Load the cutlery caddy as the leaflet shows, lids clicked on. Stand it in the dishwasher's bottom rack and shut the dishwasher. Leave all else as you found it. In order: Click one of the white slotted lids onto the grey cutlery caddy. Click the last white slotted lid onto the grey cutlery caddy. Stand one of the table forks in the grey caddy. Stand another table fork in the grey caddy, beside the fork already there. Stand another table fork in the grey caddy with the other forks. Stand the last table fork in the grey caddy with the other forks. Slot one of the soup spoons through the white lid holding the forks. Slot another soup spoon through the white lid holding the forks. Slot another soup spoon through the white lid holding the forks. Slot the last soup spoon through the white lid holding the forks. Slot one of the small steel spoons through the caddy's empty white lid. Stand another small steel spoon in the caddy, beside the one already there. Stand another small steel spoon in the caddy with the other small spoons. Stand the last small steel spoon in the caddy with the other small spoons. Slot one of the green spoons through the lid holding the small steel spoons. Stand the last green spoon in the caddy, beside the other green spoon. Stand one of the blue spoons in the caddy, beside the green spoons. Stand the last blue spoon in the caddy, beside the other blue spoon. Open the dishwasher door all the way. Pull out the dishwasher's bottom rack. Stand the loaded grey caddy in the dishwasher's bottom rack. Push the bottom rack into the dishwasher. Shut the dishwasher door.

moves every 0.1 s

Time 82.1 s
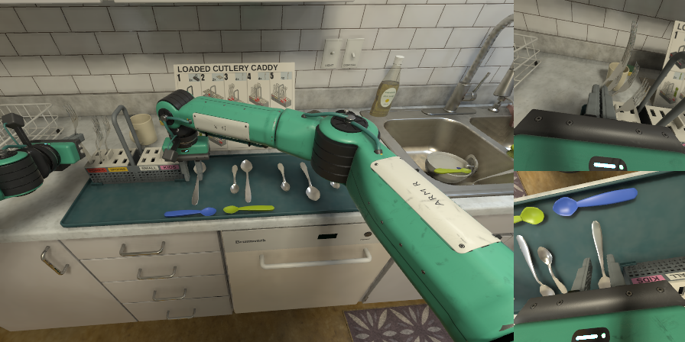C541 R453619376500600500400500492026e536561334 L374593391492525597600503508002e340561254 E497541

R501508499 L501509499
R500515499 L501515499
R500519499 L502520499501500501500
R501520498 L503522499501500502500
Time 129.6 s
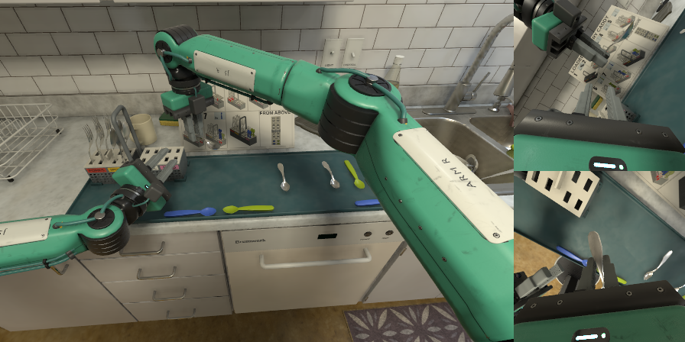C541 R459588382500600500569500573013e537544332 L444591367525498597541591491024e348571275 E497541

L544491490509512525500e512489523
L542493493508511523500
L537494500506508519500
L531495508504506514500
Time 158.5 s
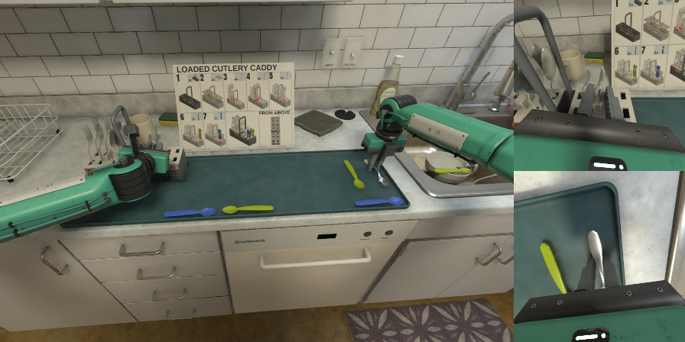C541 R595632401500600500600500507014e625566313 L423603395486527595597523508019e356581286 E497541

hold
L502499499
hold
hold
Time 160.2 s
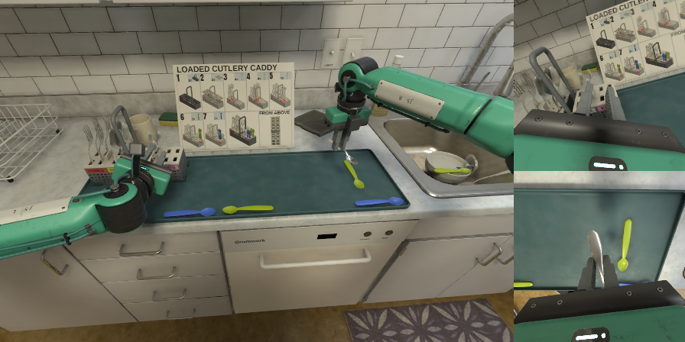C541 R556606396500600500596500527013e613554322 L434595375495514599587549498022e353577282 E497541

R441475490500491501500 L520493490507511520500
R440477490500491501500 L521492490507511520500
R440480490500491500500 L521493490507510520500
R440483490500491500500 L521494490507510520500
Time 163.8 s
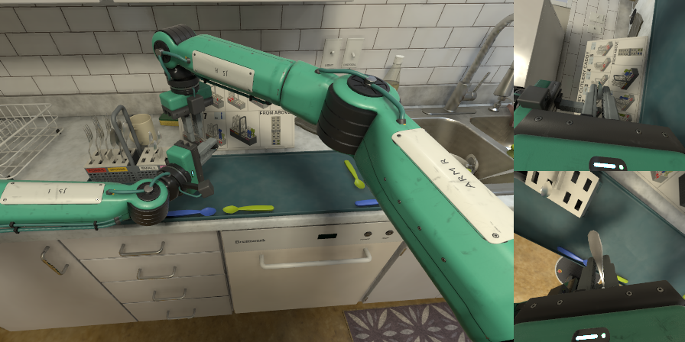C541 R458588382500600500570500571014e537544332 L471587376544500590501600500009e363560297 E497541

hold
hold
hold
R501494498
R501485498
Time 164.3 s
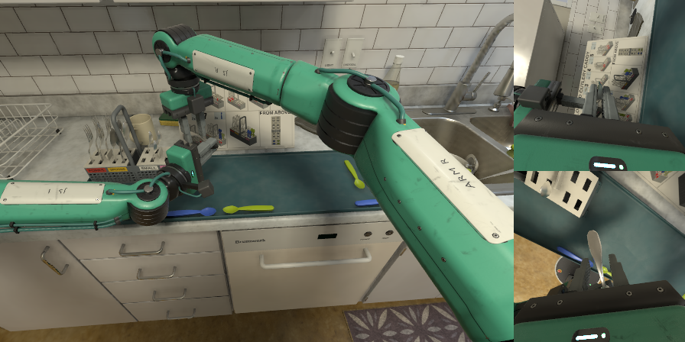C541 R458588382500600500570500571032e536544332 L471587376544500590501600500009e363560297 E497541

R504482497501506501500 L499498495499499498500
R509487496501517501500 L496498488498497494500
R514496495500527500497 L490497484496493487500
R517505494500534500500 L482496483494489481500
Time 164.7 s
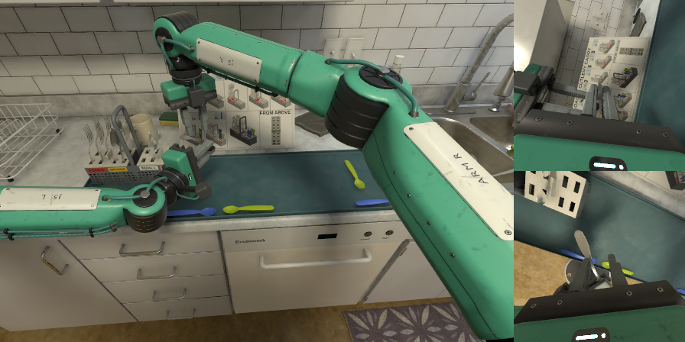C541 R461583381500600500585500553029e540541333 L468587372539499592511599497009e361563295 E497541

R519512493500537500500 L474494489493487477500
R519514492500539500500 L470491497493487476500
R519515491500539500495 L467490503493487476500
R519516489500539500500e522503503 L467490505493487476500
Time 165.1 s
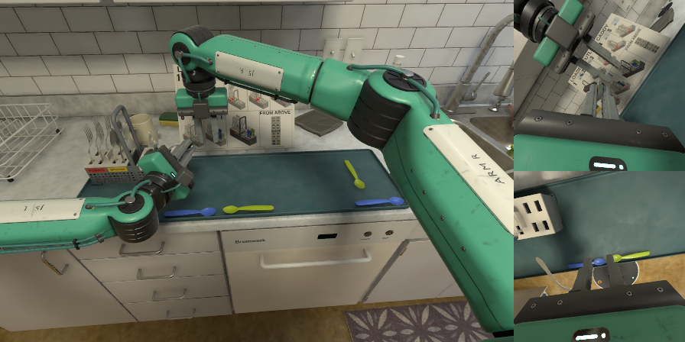C541 R469589378500600501600500500024e551543335 L456584370520499598545589492009e357568290 E497541

R520519487500539500500 L466491505493487476500
R520521485500538500500 L467491504493487476500
R520524482499539501500 L467491504493487476500
R519525480499539501500 L468492504493487477500
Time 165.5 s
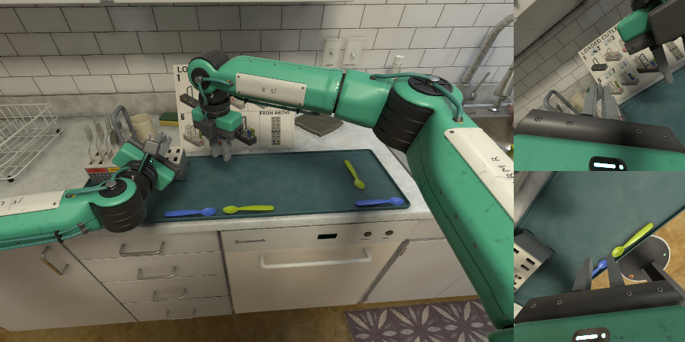C541 R477598372500600501584500446024e563546336 L441581372502506600575566495009e353569284 E497541

R520527479500539500500 L467493509493487477500
R520530477500539500500 L467494515493487478500e496495495
R519530477500538500500 L467496524493488479500e498495498
R519529477500537500500 L467498532494489480500e500496501
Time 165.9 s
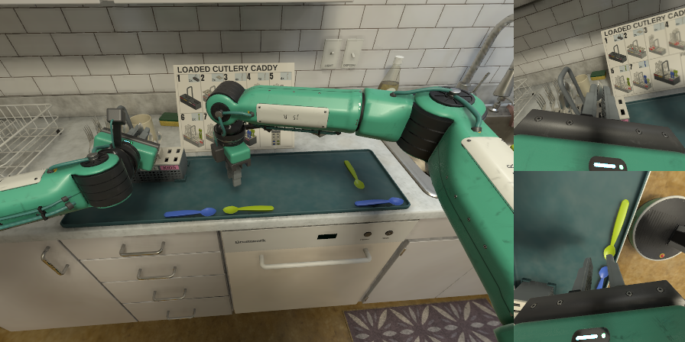C541 R484611363500600501541501409024e573550336 L426579379487518597593538506009e351568282 E497541

R516524481499531500500 L471502536495491483500
R512517486499522500500 L478504535496494488500
R507509492500512500500 L487507527497496493500
R503503496500505500500 L495513515
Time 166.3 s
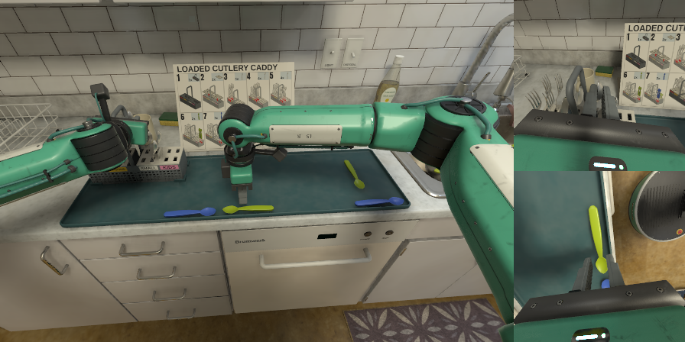C541 R489619357500600500508500400024e579553335 L415581393481527594597519514009e353568284 E497541

L500515505
L501514500
L502511499
L502508499
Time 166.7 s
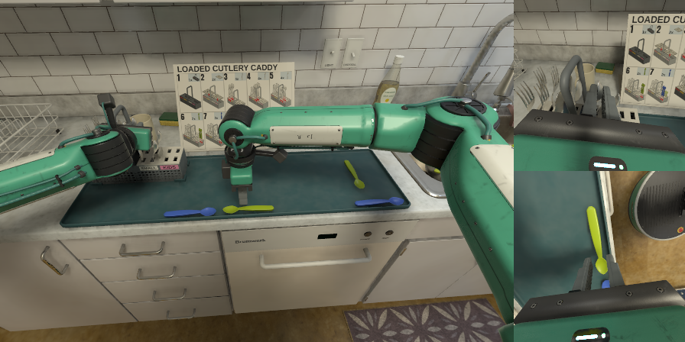C541 R489619357500600500506500400024e579554335 L415587395481528594597519514009e354571284 E497541

L502504499
hold
L501499499
hold
hold
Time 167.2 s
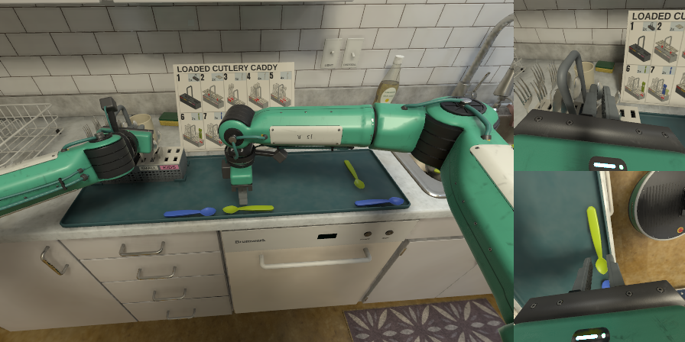C541 R489619357500600500506500400024e579554335 L415589395481528594597519514009e354571284 E497541

R501501499500500498495 L501503499
R501503499501500494500 L501509499
R500507500501500490500 L502516499
R499509501501500487500 L502521499
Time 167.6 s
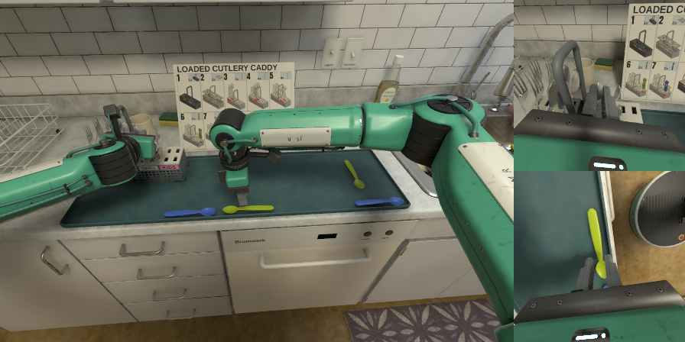C541 R489622357511599501507500400019e574553336 L415594395481528594597519514009e354573284 E497541

R499510501501499485500 L502522499501500501500
R499511501501499486500 L503521499501500503500
R500513500501500490500 L504516498501500503500
R501514499501500495500 L504511498
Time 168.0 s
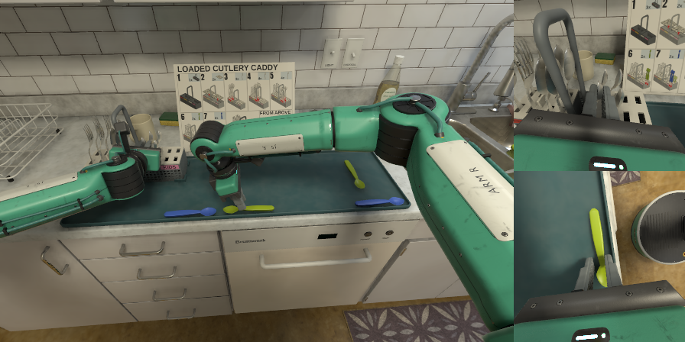C541 R489627358528596502507500400019e563553336 L416603395480526595596522514009e355578285 E497541

R502512499 L503504499
R501508499500500501500 L502500499500500501510
R500505500500500508500 L501499499500500500508
R500503501499500516500 L501499499500500500500
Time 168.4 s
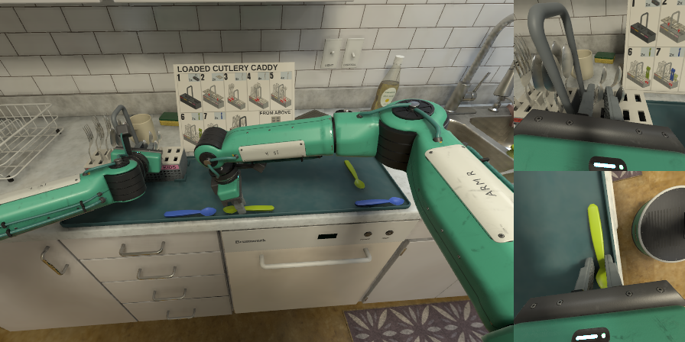C541 R489631358522598502507500400019e564556337 L416604395480526595596522514017e356578285 E497541

R501501501499500520500 L502498499
R501502501499500519500 L503498499
R500501500499500512500
hold
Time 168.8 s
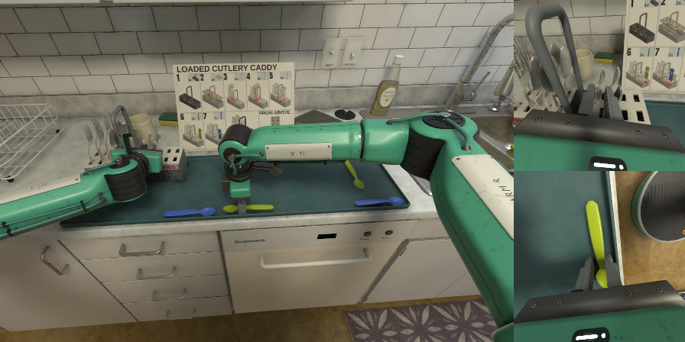C541 R488632359500600500507500400019e576560336 L416603395480526595596523514017e355578285 E497541

hold
R501499499500500500497
hold
R502499499500500500496
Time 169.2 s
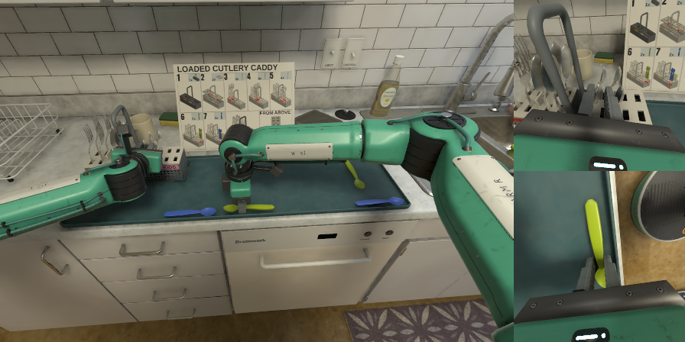C541 R488632359500600500507500400012e577560335 L416603395480526595596523514017e355578285 E497541

hold
R501500499500500500497
hold
R501500499500500500495
R501500499500500500495
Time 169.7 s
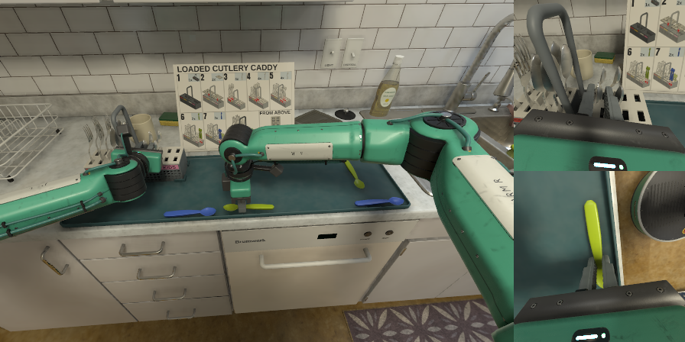C541 R488632359500600500507500400010e577560336 L417603395480526595596523514017e355578285 E497541

R501500499500500500495
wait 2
R501493499 L502497495
R501484499500499500500 L504495489
R499473500500494500500 L506490477
R496467502500488500500 L508487466501500501500
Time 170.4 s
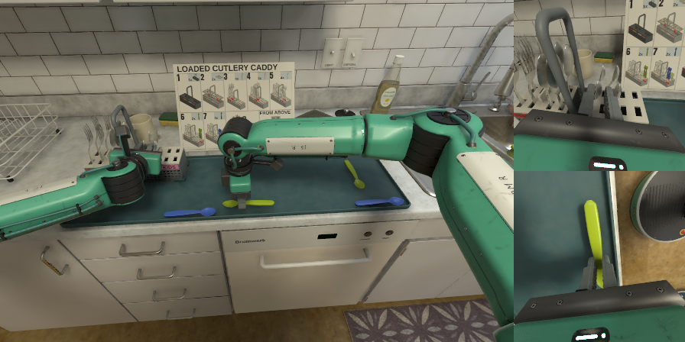C541 R488626359500600500511500401010e577557335 L418602390480526595596523514017e354578283 E497541

R492464505500478500500 L513485463502503505500
R490464508500468500500 L518485466503505510503e495493495
R488464509500464500500 L522487476505508516500
R488465509500463500500 L526490485506511521500
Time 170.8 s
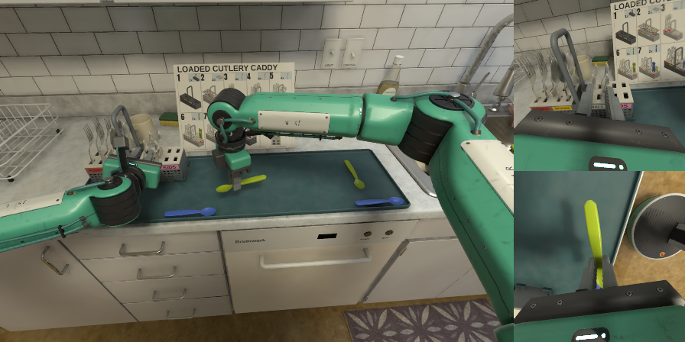C541 R484611362501600500550500413010e572551336 L424596377484519597593535509020e352576281 E497541

R488467509500462500500 L528492490507513523500
R488469509500462500500 L528492490507513524500
R488473509500463500500 L528491489507513524500
R488476509501463500500 L529491488507513523500
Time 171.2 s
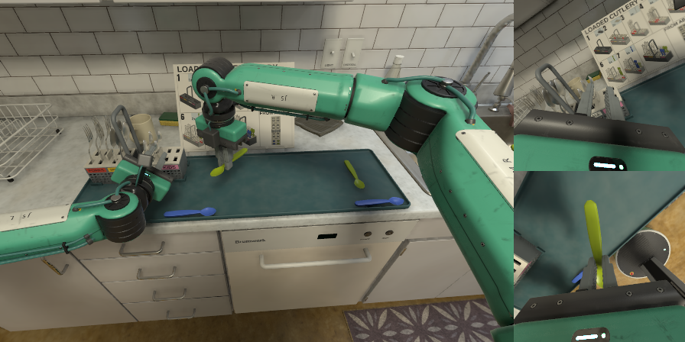C541 R478598367501600499588499453010e565546336 L436593373499506600576565497020e353574282 E497541

R488479509501462501500 L529493489507513523503
R488483509500462500500 L529493489508513524504
R488487509500463500500 L529493489508513524500
R488490509500463500500 L528493488507513523500e502487505
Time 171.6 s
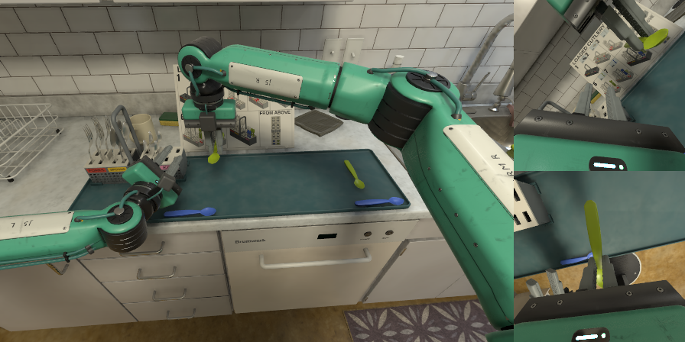C541 R472591371500600500600500507010e558543335 L448590369517498599548588493024e353572284 E497541

R488493509500462500500 L528493488507513523500
R488495509501462501500 L529494488507513523500
R489496509501464501500 L527495491506512521500
R490495508500467500500 L525496497505510518500
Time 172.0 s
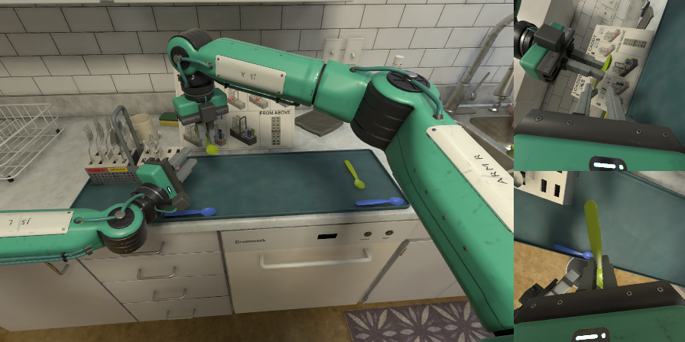C541 R467589375500600500581500558010e550543335 L459588365536498593515599497024e354566286 E497541

R493496505500475500500 L522497504504508514500
R496497503500484500500 L520497511502506509500
R499499501501493500500 L517498518501503505500
L515498521
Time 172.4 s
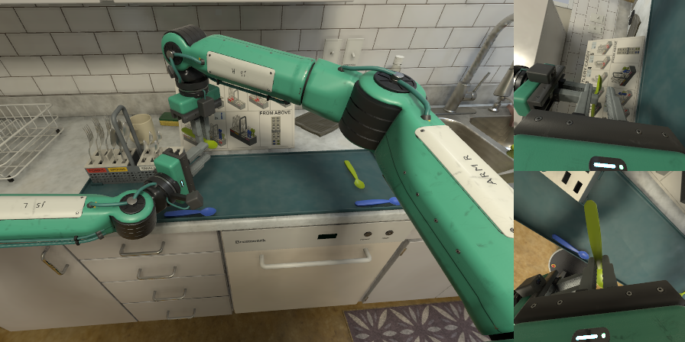C541 R464588377500600500563500577010e546543334 L468587369544500590500600500024e359562292 E497541

L511499518
R501498499500500501500 L507499512
R501498498 L504498506
L502498501
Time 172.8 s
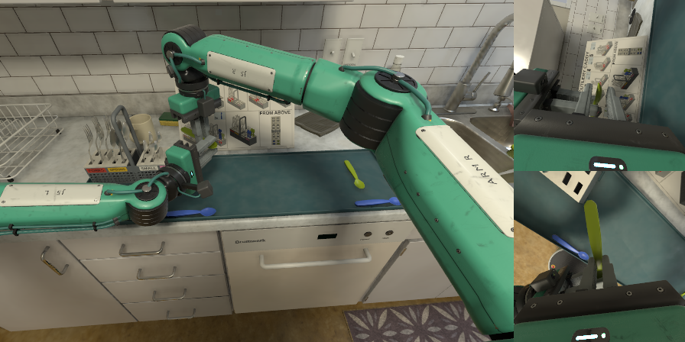C541 R464588377500600501563500578010e547543334 L471587375544500590500600500024e362562296 E497541

hold
hold
L501499499500500500476
hold
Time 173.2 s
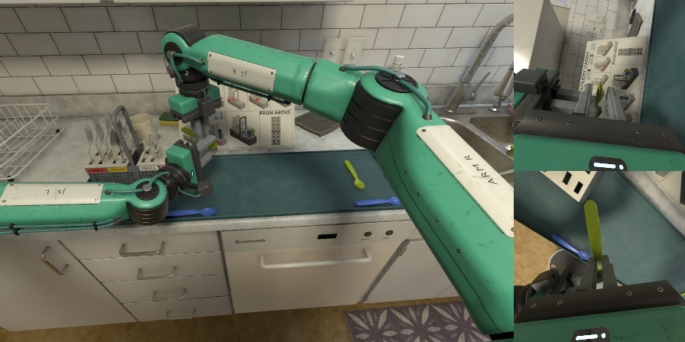C541 R464588377500600501563500577010e547543334 L471587376544500590500600500015e362562296 E497541

hold
hold
R501500499500500499522
hold
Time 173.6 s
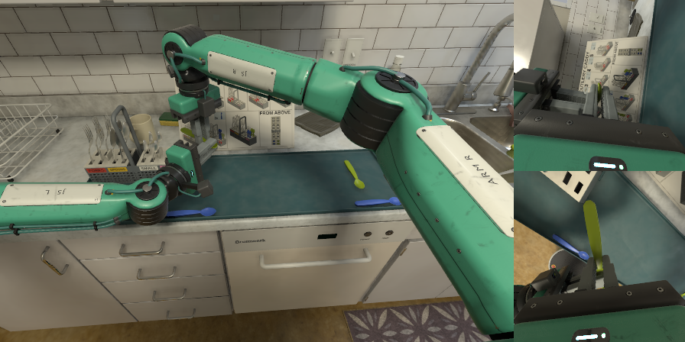C541 R464588377500600500563500577023e546543334 L471587376544500590500600500007e362562296 E497541

hold
hold
R502497499
R502490499
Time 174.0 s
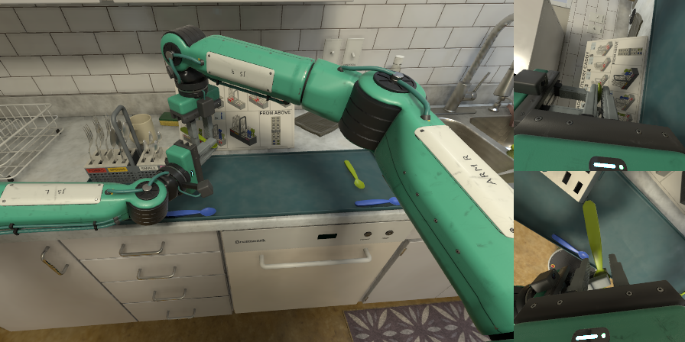C541 R464588377500600500563500578032e546543334 L471587376544500590500600500007e362562296 E497541

R504483499 L501499498500499499500
R516483502500503501500 L497499492498498495500
R533489506500507501497 L494498485496496489500
R549499510500510500500 L489496483494492483500
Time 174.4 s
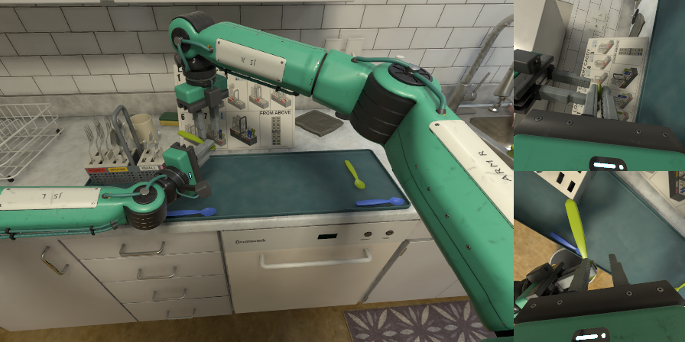C541 R471582379500600501567500574029e552540334 L469587373541500591508600497007e361564295 E497541

R559507513500512500500 L485494486493490477500
R563512514499513500500 L483492495492489474500e498512496
R562513514499513500500 L482490504491488474500
R562514513500512500500 L482489508491488474500
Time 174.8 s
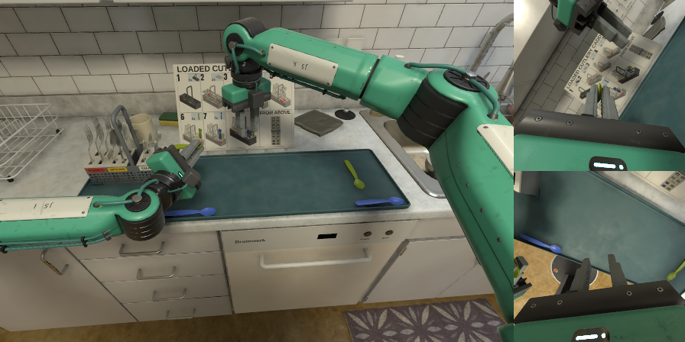C541 R496586385500600500579500561029e573543335 L461584370525499597544589489007e359569293 E497541

R562516511500512500497 L481489507492489474500
R562517509500513500500 L481489507492489474500
R560518507500513500500 L482490507491489475500
R561521505500512499500 L482490508491489475500
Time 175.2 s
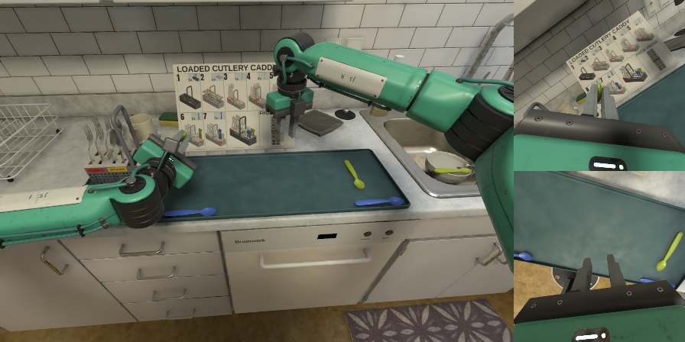C541 R522594390499600500589500545026e594548330 L453580374510505599576564489007e359572292 E497541

R561523503500512499500 L482490510491489475500
R559524501500512500500e538510483 L481493516492489476500
R558526499500512500500 L481495525493490477500
R559526499500512500500 L480497536493491479500
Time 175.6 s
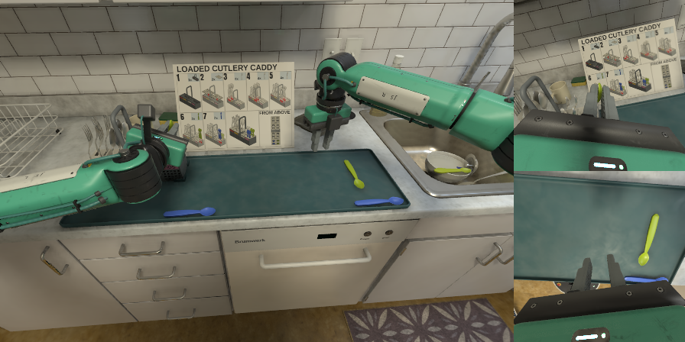C541 R547605391500600500596500528026e611553323 L445577382497516599595531497007e360573293 E497541

R558527498500512500500 L481499543493491481500
R556526498500512500500 L483501545494493484500
R551524498500510500500 L486503542496495488500
R537517498500507500500 L491506532498497493500
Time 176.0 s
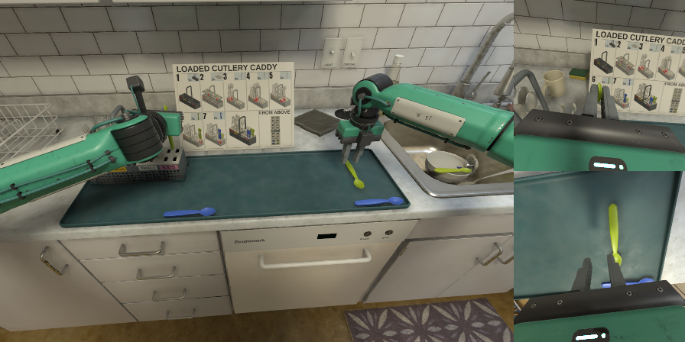C541 R570616390500600500599500512026e624559314 L437578400492526596599508506007e364574297 E497541

R523510498500505500500 L495509523
R510503498 L498510511
R503500499 L499509503
L500505499
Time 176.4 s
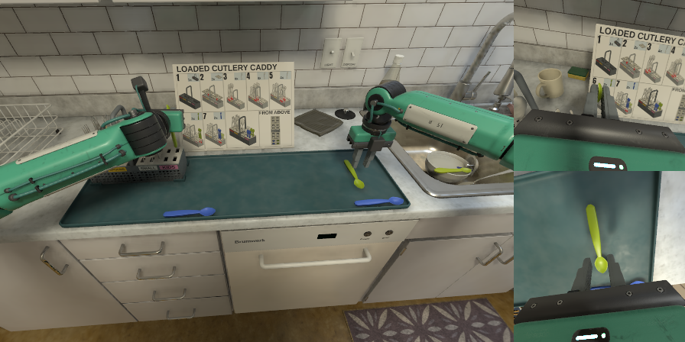C541 R577619390499600500600501507026e627560311 L436582407491527596600505508007e366576299 E497541

hold
hold
hold
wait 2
R498499499 L499499498e499496500
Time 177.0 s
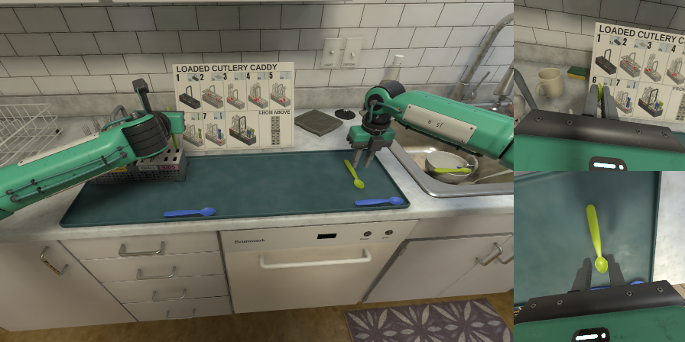C541 R577619390500600500600500507026e627560311 L436583407491526596600506507007e366576299 E497541

R497499499 L498499498e501497501
hold
hold
hold
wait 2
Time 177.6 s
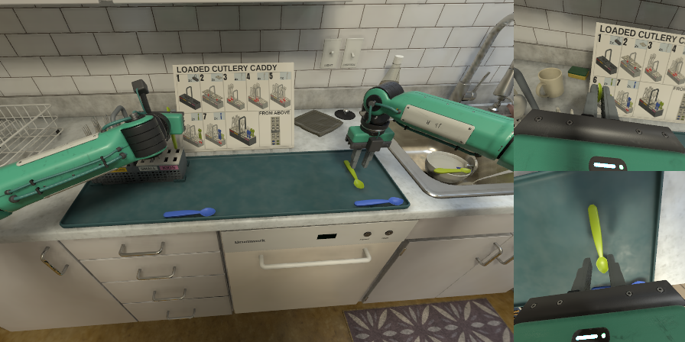C541 R576620390500600500600500507026e627560312 L436583407491526596600506507007e366576299 E497541

L500501499500500499500
L500503499
L500505499500500499500
L500507499
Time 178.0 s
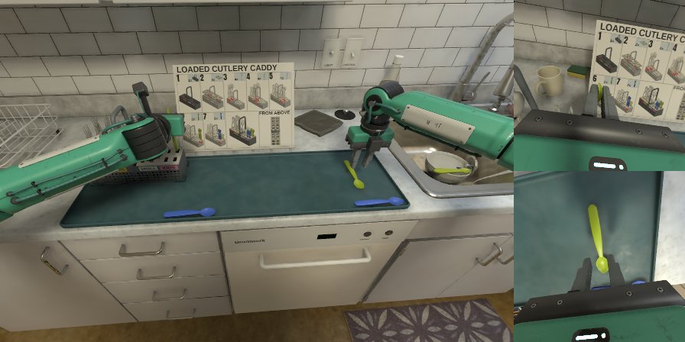C541 R576620390500600500600500507026e627560312 L436585407492527596600504508007e366577298 E497541

L500507499
L499505498
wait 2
L500499499
hold
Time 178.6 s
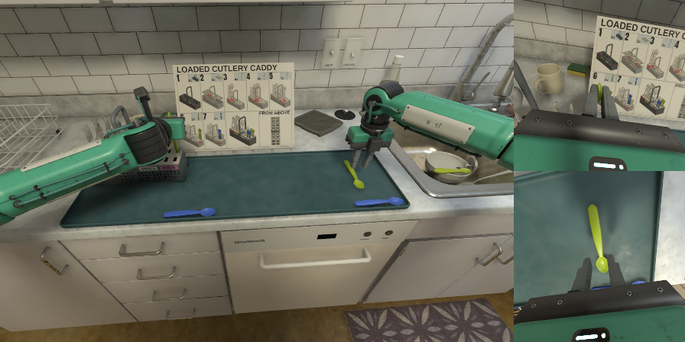C541 R576620390500600500600500507026e627560312 L436587407492527596600504507007e366578298 E497541

L500500499
R500503499 L500503499
R500507499 L500509499
R499514500 L500516499
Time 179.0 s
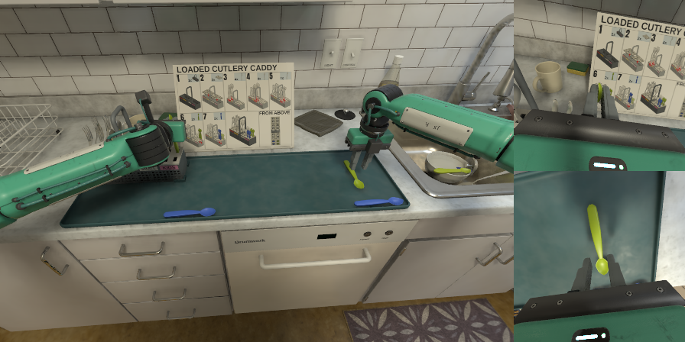C541 R576622391500600500600500507026e627561312 L436590407492527596600504507007e366579298 E497541

R499518501 L500521499
R499520500500501499500 L500522500499500500500
R499518499 L500521500498500501500
R499513499500500500500 L501517499
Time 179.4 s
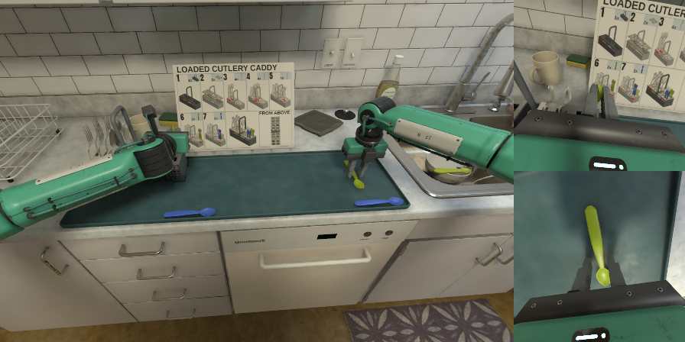C541 R576630391500600500600500506026e626564312 L436600407491529595600505507007e367583297 E497541

R500508499 L501511499499500500500
R500503499 L500505499499500500500
hold
hold
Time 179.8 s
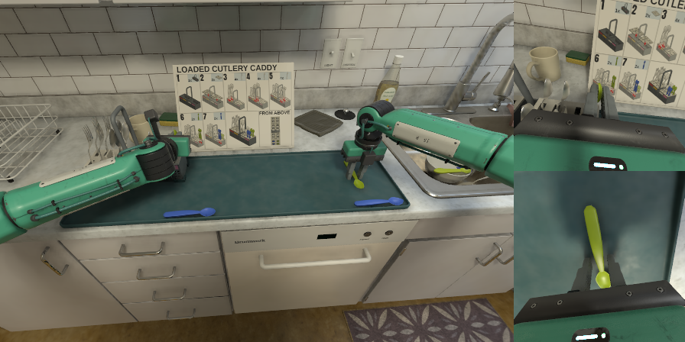C541 R576632391500600500600500507026e625565313 L436602407491529595600506507007e367584298 E497541

R499499499500500500491
hold
R500499499
hold
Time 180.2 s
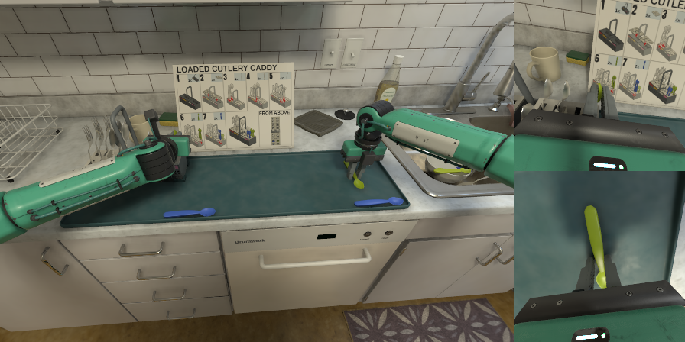C541 R576632391500600499600500507017e625565313 L436602407491529595600506507007e367584298 E497541

R500499499500500500496 L500499499500500500510
hold
hold
hold
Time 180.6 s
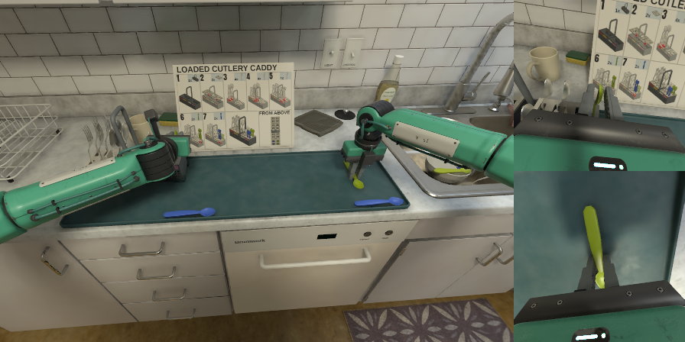C541 R576632391500600499600500507013e625565313 L436602407491530595600506507017e367584298 E497541

R500498498501500500496 L501499498
hold
R500499499 L501499499
hold
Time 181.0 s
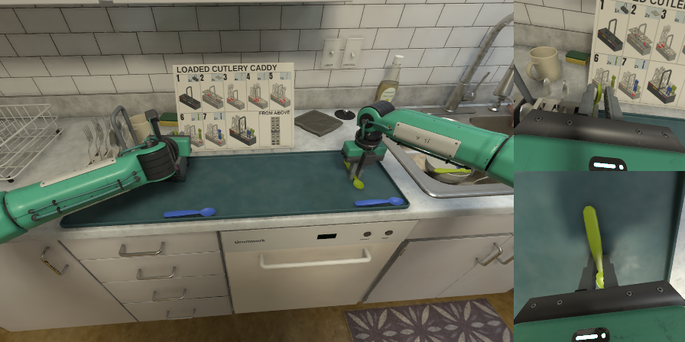C541 R576632391500600500600500507011e626565312 L436602407491530595600506507017e367584298 E497541

R499499499500500500494
R499499499500500500494
R500499499500500500494
hold
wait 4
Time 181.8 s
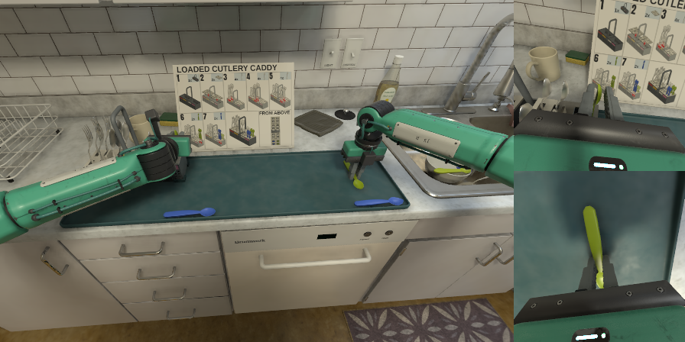C541 R576632391500600500600500507011e626565312 L436602407491530595600506507017e367584298 E497541

R499491499 L500497494
R498483499 L501494487
R491474497500498500500 L502489474
R481468496500496500500 L503485462
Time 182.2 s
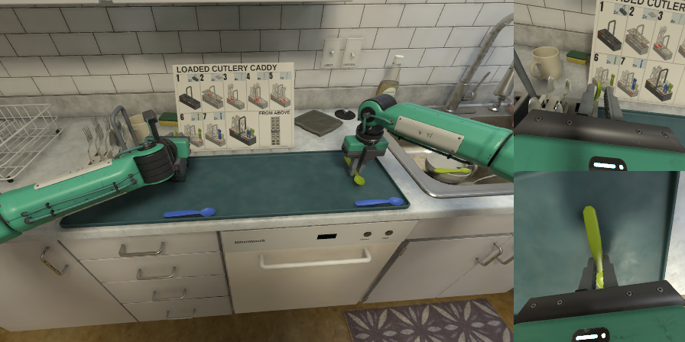C541 R575626391500600500600500508011e625563312 L437600402491530595600506507017e365584296 E497541

R464465495500493500500e484485514 L504483453501501501500
R450466493500490500500e476484519 L505483451501501503500e493497491
R442467492500489499500 L506485457503503508500e490492491
R442468493500489499500 L508488467505506513500
